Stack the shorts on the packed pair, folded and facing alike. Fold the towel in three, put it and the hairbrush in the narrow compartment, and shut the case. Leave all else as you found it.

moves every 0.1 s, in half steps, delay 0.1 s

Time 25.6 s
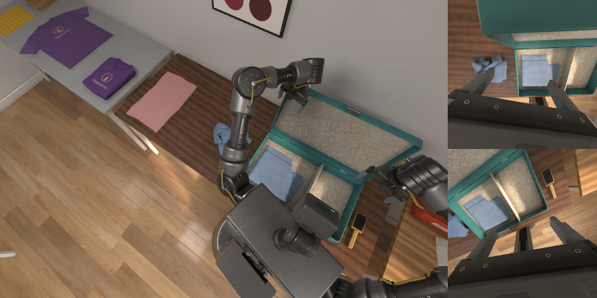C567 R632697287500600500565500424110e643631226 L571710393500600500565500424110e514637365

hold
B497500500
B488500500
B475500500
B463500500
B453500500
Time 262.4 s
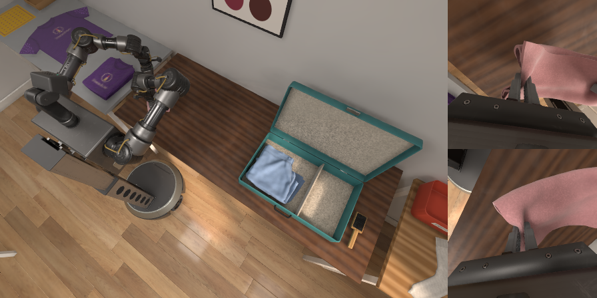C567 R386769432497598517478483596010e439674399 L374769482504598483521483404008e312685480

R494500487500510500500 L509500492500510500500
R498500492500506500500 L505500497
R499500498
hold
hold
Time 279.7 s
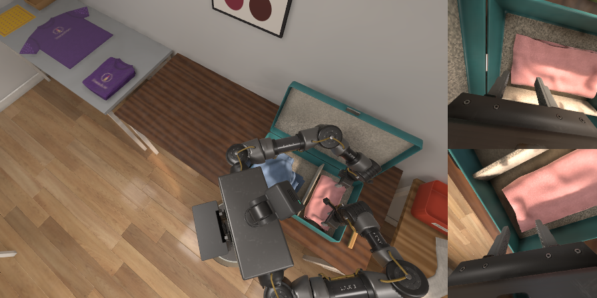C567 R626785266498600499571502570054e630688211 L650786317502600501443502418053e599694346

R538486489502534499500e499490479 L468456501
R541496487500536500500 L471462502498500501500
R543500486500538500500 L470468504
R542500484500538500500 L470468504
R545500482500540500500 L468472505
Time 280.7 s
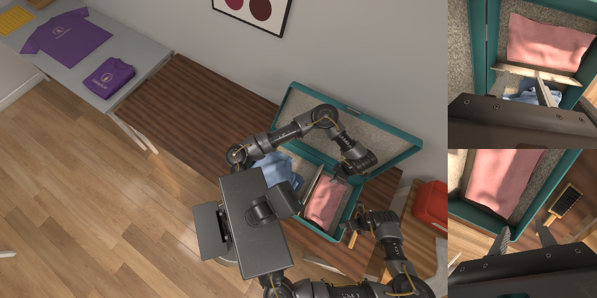C567 R648782258499600500599501512054e632691204 L634769319501600500443501418053e590679359

R547500481500538500500 L461476509
R543500483501538497500 L460478510
R542506484501540497500 L457476510
R540512485500538500500 L452476510
R537524484500538500500 L448476511
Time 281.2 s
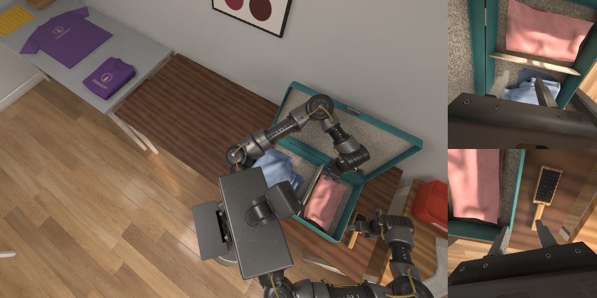C567 R658783254500600500598500481054e632693202 L625763321501600500443500418053e586675365

R537534484500538500500 L445476510
R534542486500536500500 L444478513
R532542487500532500500 L446480512
R524536490499528498500 L456484508
R518526491499520498500 L466490506
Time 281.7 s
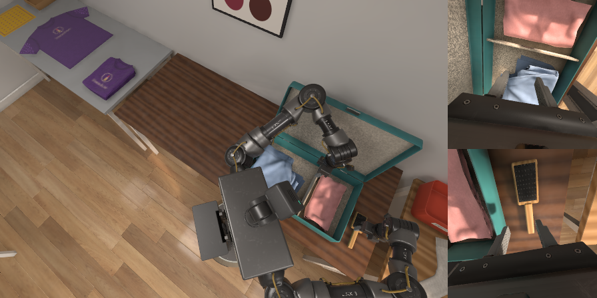C567 R667791251499600501587501451054e633701204 L612758324501600500443501418053e579671373

R510514497499510498500 L481494504e489488505
R503506498500504500500 Le496492500
hold
L499500498
hold
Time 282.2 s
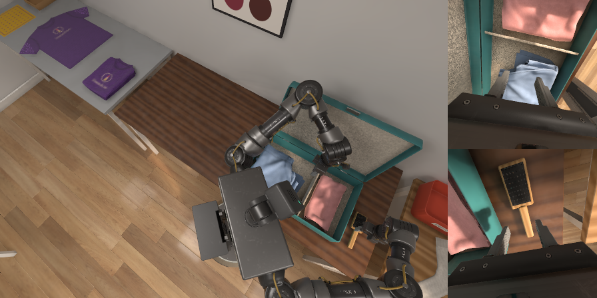C567 R670795250499600500582501443054e634705205 L607756325500600500443500418053e576669375

R502504499
R502510499
R502520499501498497497
R503530498
R502538496500498500500e502516503
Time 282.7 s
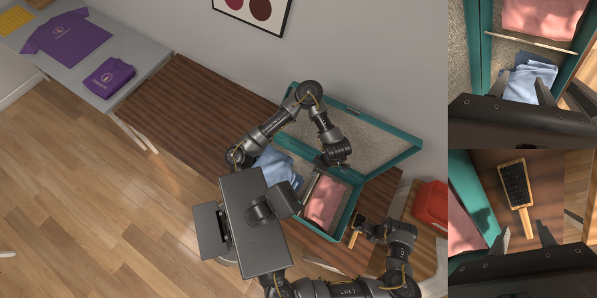C567 R670798250500600500583500444053e634706205 L607756324500600500443500418053e576669375

R502542496500498500500
R502540499500498500497
R502540499500498500500
R499540498
R499540498
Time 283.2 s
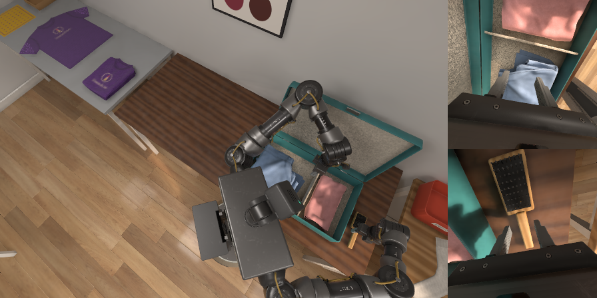C567 R671809249500600500583500445048e634713207 L607756324500600500443500418053e576669375

R499536498501500497496
R502526499
R499516498500500500500
hold
hold
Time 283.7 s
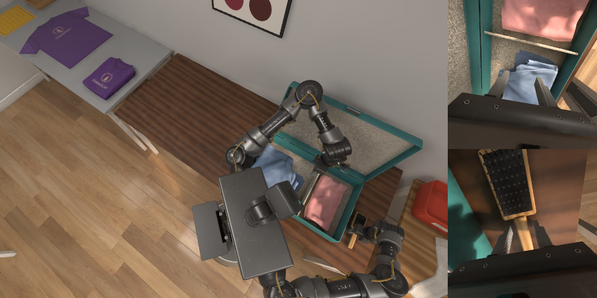C567 R670815249500600500583500445044e634717207 L607756324500600500443500418053e576669375

hold
hold
R500500500500500500489
hold
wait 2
R500500500500500500489
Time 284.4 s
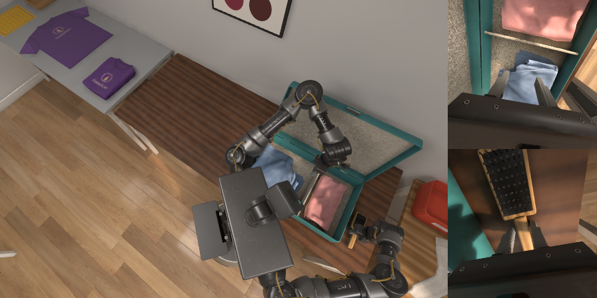C567 R670815249500600500583500445033e634717208 L607756324500600500443500418053e576669375

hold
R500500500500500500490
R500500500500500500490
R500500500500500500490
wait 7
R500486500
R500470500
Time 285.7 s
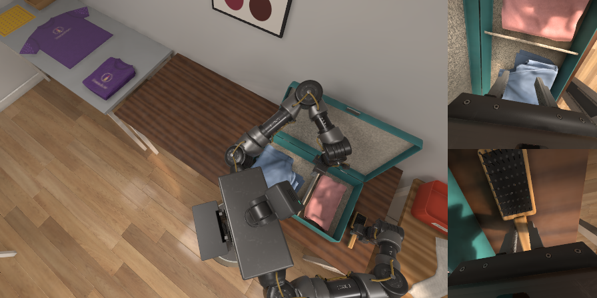C567 R670815249500600500584500445023e634717208 L607756324500600500443500418053e576669375

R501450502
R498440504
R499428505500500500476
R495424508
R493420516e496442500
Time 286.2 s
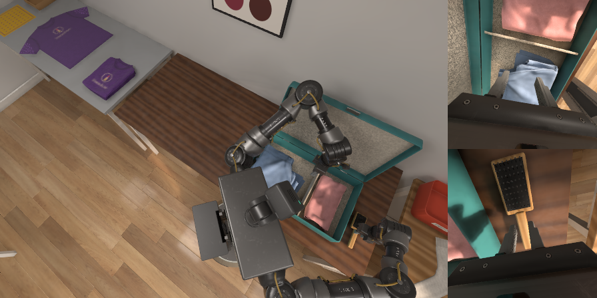C567 R670803249500600500583500445021e634710206 L607756324500600500443500418053e576669375

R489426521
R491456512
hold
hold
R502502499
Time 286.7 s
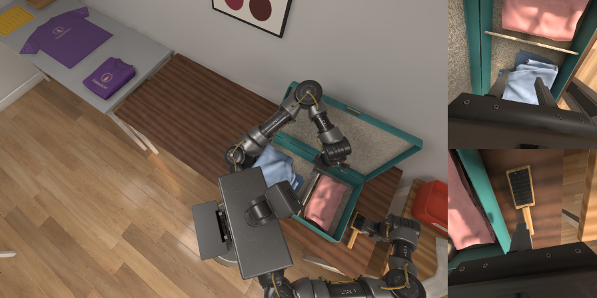C567 R669789252500600500584500445000e633700206 L607756325500600500443500418053e576669375

R503502501500500500510 B500500500
R504504502
R506510506500500500528
R510518505
R513522506500500500529
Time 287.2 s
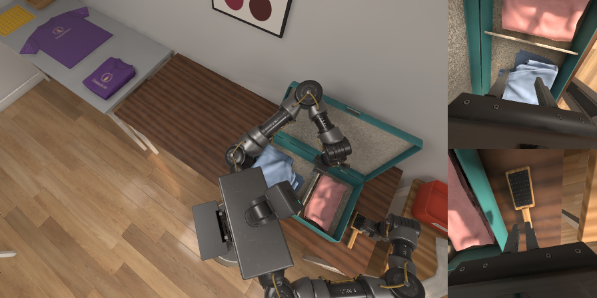C567 R670791253500600500584500445027e633702208 L607756325500600500443500418053e576669375

R513524506
R512524509500500500528
R512526509
R512526509500500500511
R511526507
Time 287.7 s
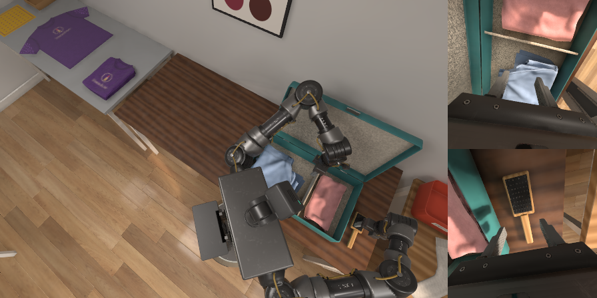C567 R673797255500600500584500445074e633707214 L607756324500600500443500418053e576669375

R510526508500500500504
R510528508
R510528508499500498504
R507528508
R506528506
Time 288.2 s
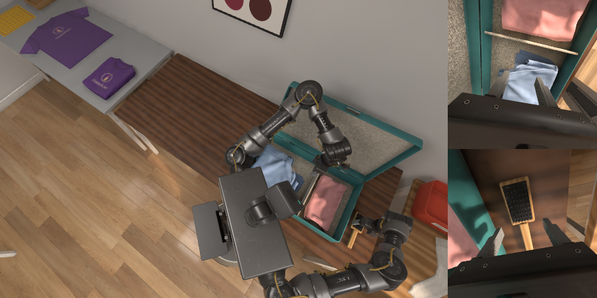C567 R676804257500600500584500445082e632713220 L607756324500600500443500418053e576669375

R504528502
R501530502
R503528501
R501528502
R501526502
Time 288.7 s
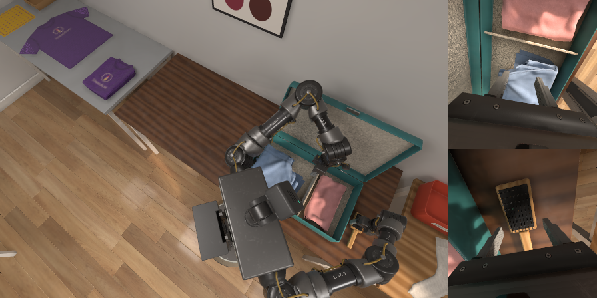C567 R677811257500600500583500445082e631719223 L607756324500600500443500418053e576669375

R500524500
R500520500
R500512500
hold
hold
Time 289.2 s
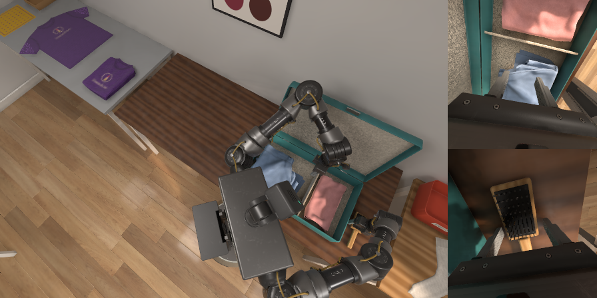C567 R677816258500600500583500445082e630722224 L607756324500600500443500418053e576669375

R499500498500500500503
R499500498500500500503
R500500500500500500503
R500500500
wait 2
R500500500500500500493
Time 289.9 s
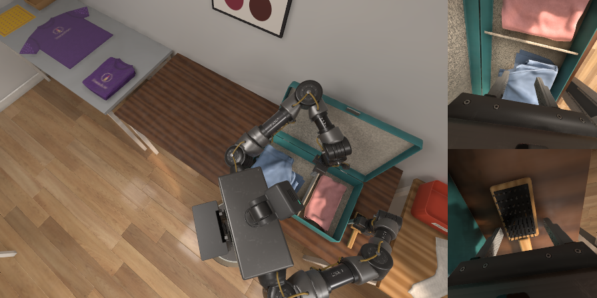C567 R677816258500600500583500445085e631722224 L607756324500600500443500418053e576669375

R500502500500500500487
hold
R499504498
hold
hold
R499504498500500500476
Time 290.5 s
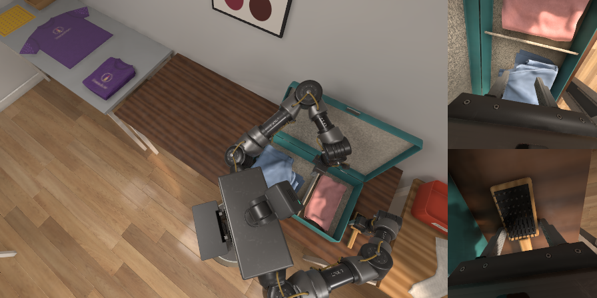C567 R677816258500600500583500445072e631722224 L607756325500600500443500418053e576669375

hold
hold
hold
R500504500500500500490
R500504500500500500490
R500504500500500500490
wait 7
R502500499
R502496499
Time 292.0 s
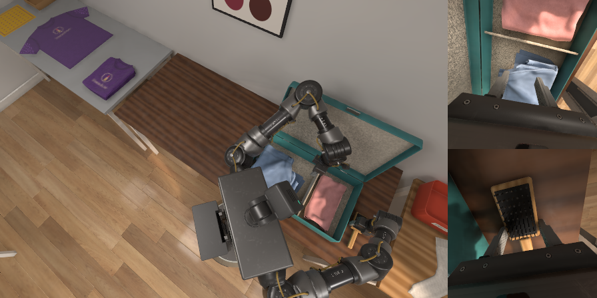C567 R676816258500600500583500445063e631722224 L607756324500600500443500418053e576669375

R500490500
R500484500
R500478500
R500478500
R500480500
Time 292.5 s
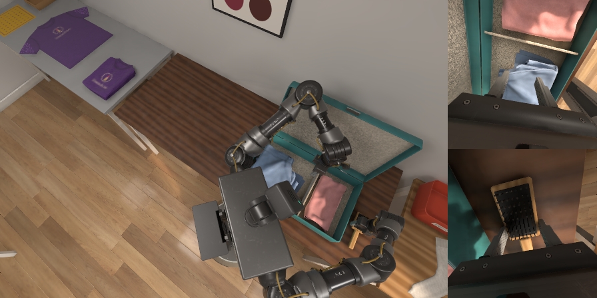C567 R677813257500600500583500445063e631720223 L607756324500600500443500418053e576669375

R500482500
R500480500
R500480500
R500484500
R500490500
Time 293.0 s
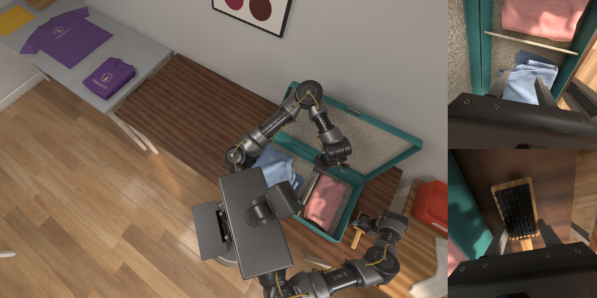C567 R677808257500600500583500445063e632717221 L607756324500600500443500418053e576669375

hold
R500498500
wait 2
R500488500
R500476500
R498462501
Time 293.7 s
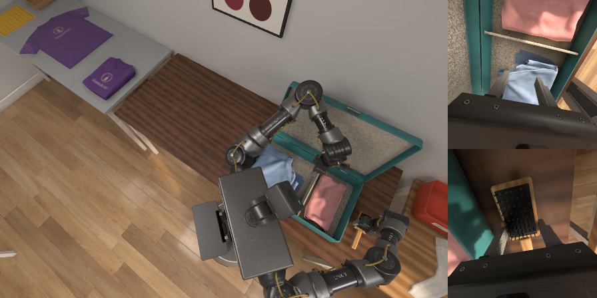C567 R677806257500600500583500445063e632714221 L607756324500600500443500418053e576669375

R498456501e503462493
R498452504
R499450505
R494452509
R491452512
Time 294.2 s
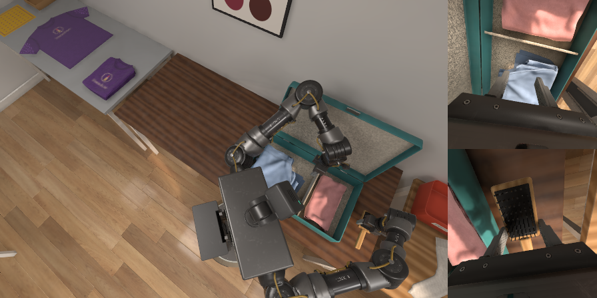C567 R677795258500600500583500445063e632706220 L607756324500600500443500418053e576669375

R484454519
R479456527
R471464534
R471476537e493476519
R468488536e493478519
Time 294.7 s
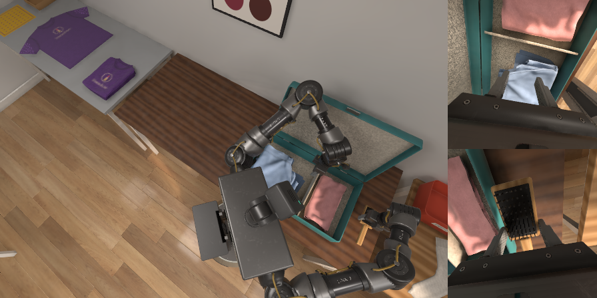C567 R672785264500600500583500445063e631700221 L607756324500600500443500418053e576669375

R468494536e493482519
R466500537
R465500538
R463500539
R461498540
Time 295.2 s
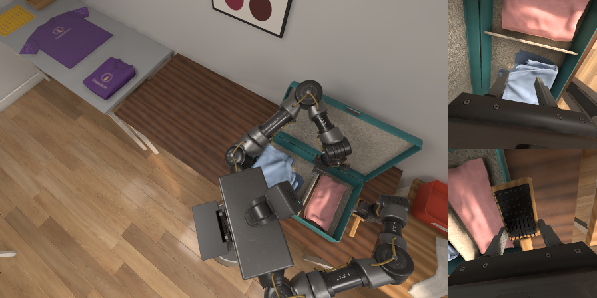C567 R664784273500600500583500445063e629697225 L607756324500600500443500418053e576669375

R460498543
R461498540
R463500539500502500500e489490528
R465500538e487486529
R466504537e487490529
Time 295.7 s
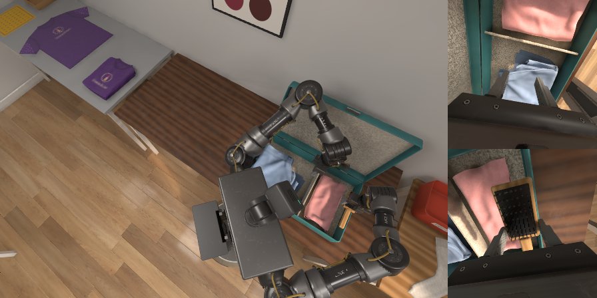C567 R653784284500600500583500444063e626695233 L607756324500600500443500418053e576669375

R465508535501500502500
R467518534
R467528534
R470538532500502500500
R474542527
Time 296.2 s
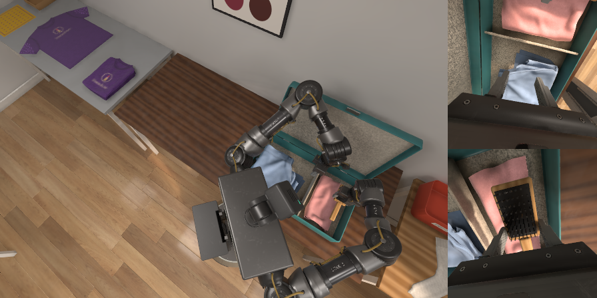C567 R645789293499600500583500444063e624699240 L607756324500600500443500418053e576669375

R481544519
R487546513
R494548509
R494552506
R498548504
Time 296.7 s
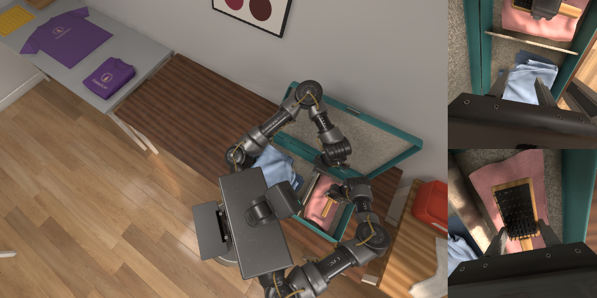C567 R641800297499600500582500443063e623708244 L607756324500600500443500418053e576669375

R498544501
R500536500
R499526498
R499514498
hold
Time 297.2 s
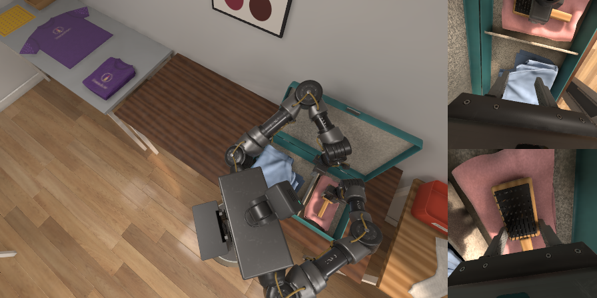C567 R641810297500600500582500443063e623714245 L607756325500600500443500418053e576669375

hold
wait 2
R500502500
R500506500
hold
R500502500
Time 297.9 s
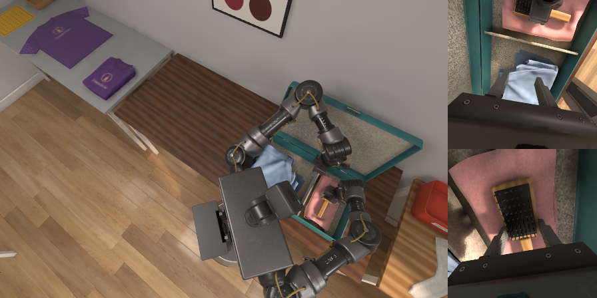C567 R641811297500600500582500443063e623715245 L607756324500600500443500418053e576669375

hold
hold
R500502500500500500510
R500502500500500500507
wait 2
R500500500500500500505
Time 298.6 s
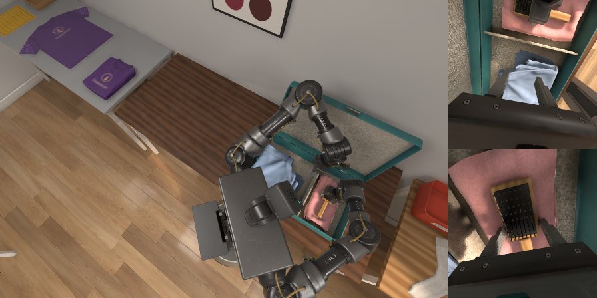C567 R641811297500600500582500443070e623715245 L607756324500600500443500418053e576669375

hold
hold
hold
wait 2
R500484500
R499466498
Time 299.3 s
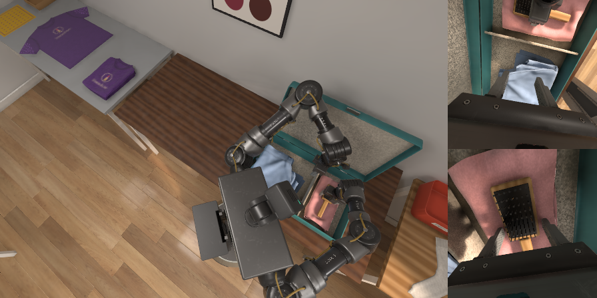C567 R641811297500600500582500443078e622715245 L607756324500600500443500418053e576669375

R499446498499500498503
R500434496499500498503
R501418490500500500503
R504412479500500500503
R509418469500500500503
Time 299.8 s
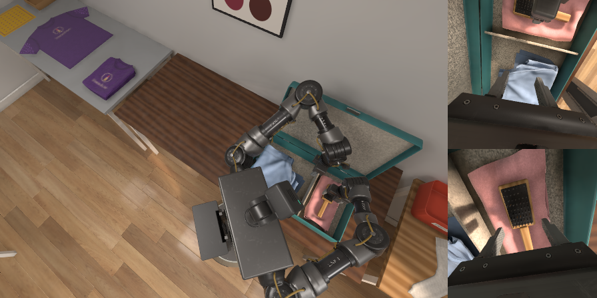C567 R641797296500600500582500443078e624706242 L607756325500600500443500418053e576669375

R512430462500500500503e507436458
R515450451e506440456
R518464445e509456450
R521476434e515476437
R524480424e516480430
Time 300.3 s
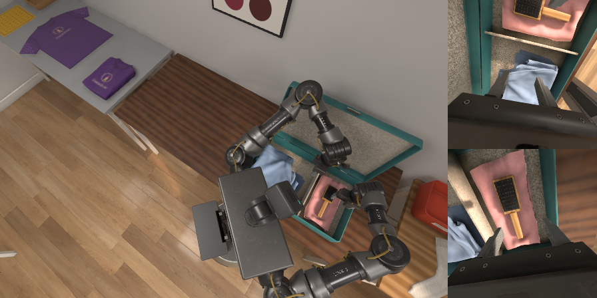C567 R645781285501600500582499443081e627690227 L607756325500600500443500418053e576669375

R530482414e514480423
R529482410e512482420
R527486406e510486417
R524490408e506488417
R520494410e503492423
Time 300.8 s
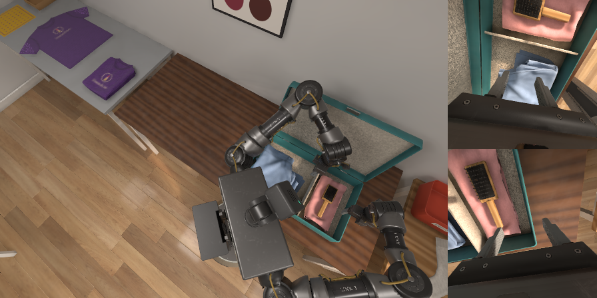C567 R652777263501600500582499443081e630686207 L607756324500600500443500418053e576669375

R519498411e500494423
R514500415e498496427
R511500414e495498426
R506502414e491498428
R506506414
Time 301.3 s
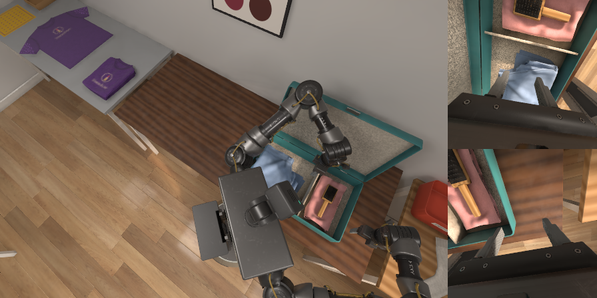C567 R656776243501600500582500443081e630685191 L607756324500600500443500418053e576669375

R502508419
R501508425
R500508439
R501506455
R500504477
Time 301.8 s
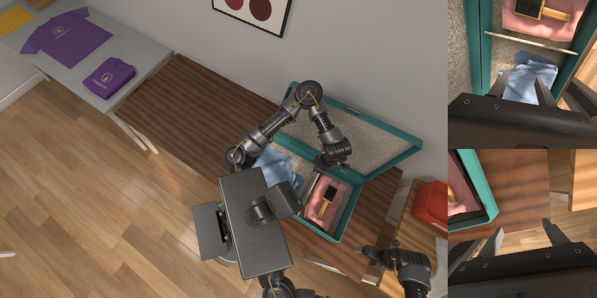C567 R657779222501600500582500443081e627687172 L607756324500600500443500418053e576669375

hold
hold
hold
hold
R499496498 L500496500
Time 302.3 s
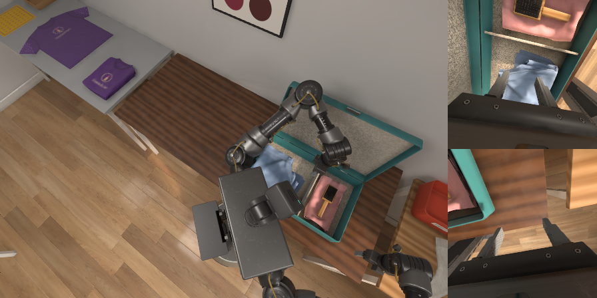C567 R657779220501600500582499443081e626687172 L607756325500600500443500418053e576669375

R499488498e499484503 L500490500e500490500
R500478500e499474503 L500478500e500478500
R498466501e501464502 L500466500e502466499
R498458501e501458502 L498456501e500458500
R500448500e500450500 L499448498e497450499
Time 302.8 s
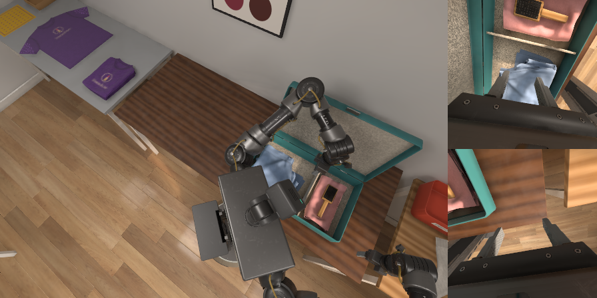C567 R656772220501600500582499443081e626680172 L607750325500600500443500418053e576663375

R500444500e498450501 L499446498e497450499
R500448500e500454500 L500450500e497454499
R500454500e500456500 L498454501e498456501
R500456500e500456500 L500456500e500456500
R500458500e501458502 L500458500e502458499
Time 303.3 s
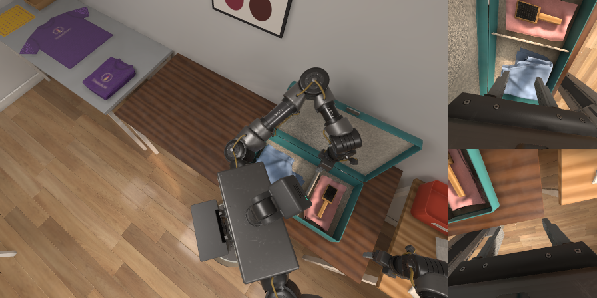C567 R657761220501600500582499443081e626670172 L607738324500600500443500418053e575653375

R500458500e501458502 L500458500e500458500
R500458500e501458502 L500458500e500458500
R500456500e500456500 L500456500e500456500
R498454501e500456500 L500454500e500454500
R500454500e500454500 L500454500e500454500
